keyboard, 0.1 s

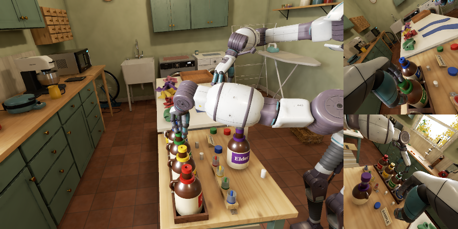R 250 345 1020, 0 100 0, -84 0 -55, 41, tips 22 27 153, 34 89 155, 9 88 154. L 6 467 806, -1 100 2, 39 2 -92, 38, tips 21 -28 154, 33 -86 154, 9 -87 154. Camera 664, -3 42 91, 100 8 0

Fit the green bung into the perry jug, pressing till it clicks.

L> z2
